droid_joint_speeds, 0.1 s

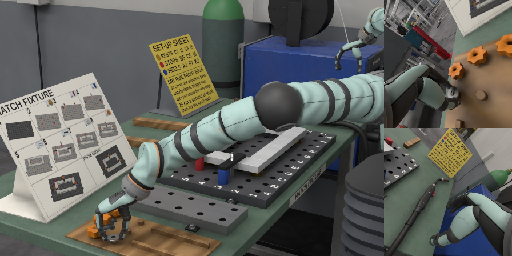R joints 31 130 -36 121 110 -38 42, 411 -439 187, 0 0 -100, 100 -8 0, 64, tips 13 1 104, 18 78 105, 3 77 105. L joints 61 94 -89 75 81 -38 74, 468 666 1, 0 1 -100, -68 -73 -1, 13, tips 13 -20 104, 13 -55 105, 5 -36 59. Torso joints 251. Base. Camera -351 1454 623, 58 -75 -32, -79 -61 0

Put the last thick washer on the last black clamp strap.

[0.00, 0.00, 0.00, 0.00, 0.00, 0.00, 0.00, 0.21, 0.000, 0.000, 0.000, 0.000, 0.000, 0.000, 0.000, 0.000, 0.000, 0.00, 0.00, 0.00, 0.00, 0.00, 0.00, 0.00, 1.00, 0.000, -0.011, -0.006, 0.000, 0.000, 0.000, 0.000, 0.000, 0.000, 0.000, 0.000, 0.000, 0.00]
